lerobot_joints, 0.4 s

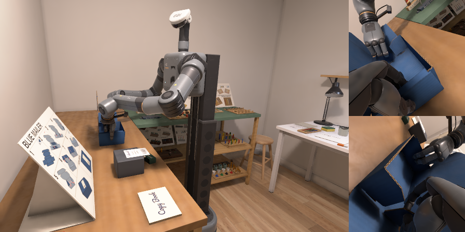R joints 0 43 -20 116 61 -56 -67, 507 -192 45, 43 -1 -90, 9 100 3, 0, tips 17 37 107, 24 50 108, 6 45 64, -14 43 56. L joints 40 45 -59 106 78 -56 -38, 479 28 49, 0 0 -100, 3 100 0, 8, tips 17 -36 123, 25 -60 124, 6 -60 123, -14 -43 55. Torso joints 748. Base. Camera 551 1111 452, -37 -89 -25, -93 37 4
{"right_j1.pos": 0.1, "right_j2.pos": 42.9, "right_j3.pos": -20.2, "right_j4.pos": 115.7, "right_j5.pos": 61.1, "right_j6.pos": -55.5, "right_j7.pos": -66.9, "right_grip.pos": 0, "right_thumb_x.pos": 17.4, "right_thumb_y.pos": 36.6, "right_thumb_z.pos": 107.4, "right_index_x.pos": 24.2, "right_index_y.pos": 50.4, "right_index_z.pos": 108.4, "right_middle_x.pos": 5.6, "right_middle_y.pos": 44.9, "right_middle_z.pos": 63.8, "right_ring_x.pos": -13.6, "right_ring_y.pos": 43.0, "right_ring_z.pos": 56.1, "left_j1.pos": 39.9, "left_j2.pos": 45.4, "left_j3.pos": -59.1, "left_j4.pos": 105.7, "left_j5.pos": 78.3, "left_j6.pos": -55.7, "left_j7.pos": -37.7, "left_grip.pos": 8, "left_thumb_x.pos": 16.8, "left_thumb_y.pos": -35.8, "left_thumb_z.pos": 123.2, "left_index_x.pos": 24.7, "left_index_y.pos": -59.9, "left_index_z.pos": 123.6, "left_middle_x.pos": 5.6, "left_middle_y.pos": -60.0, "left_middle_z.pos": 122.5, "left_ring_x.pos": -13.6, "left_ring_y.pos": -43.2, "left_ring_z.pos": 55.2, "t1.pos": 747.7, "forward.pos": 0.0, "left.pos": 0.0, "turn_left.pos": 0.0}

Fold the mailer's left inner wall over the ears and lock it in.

{"right_j1.pos": 0.7, "right_j2.pos": 42.7, "right_j3.pos": -20.6, "right_j4.pos": 114.7, "right_j5.pos": 61.2, "right_j6.pos": -55.6, "right_j7.pos": -67.2, "right_grip.pos": 0, "right_thumb_x.pos": 21.5, "right_thumb_y.pos": 54.4, "right_thumb_z.pos": 96.3, "right_index_x.pos": 23.2, "right_index_y.pos": 36.2, "right_index_z.pos": 98.1, "right_middle_x.pos": 5.6, "right_middle_y.pos": 45.0, "right_middle_z.pos": 63.7, "right_ring_x.pos": -13.4, "right_ring_y.pos": 42.6, "right_ring_z.pos": 56.5, "left_j1.pos": 39.6, "left_j2.pos": 43.8, "left_j3.pos": -59.8, "left_j4.pos": 102.7, "left_j5.pos": 78.7, "left_j6.pos": -55.1, "left_j7.pos": -39.3, "left_grip.pos": 0, "left_thumb_x.pos": 18.8, "left_thumb_y.pos": -52.1, "left_thumb_z.pos": 117.7, "left_index_x.pos": 23.7, "left_index_y.pos": -53.9, "left_index_z.pos": 121.5, "left_middle_x.pos": 5.6, "left_middle_y.pos": -56.9, "left_middle_z.pos": 121.4, "left_ring_x.pos": -13.6, "left_ring_y.pos": -43.0, "left_ring_z.pos": 56.1, "t1.pos": 747.2, "forward.pos": 0.0, "left.pos": 0.0, "turn_left.pos": 0.0}
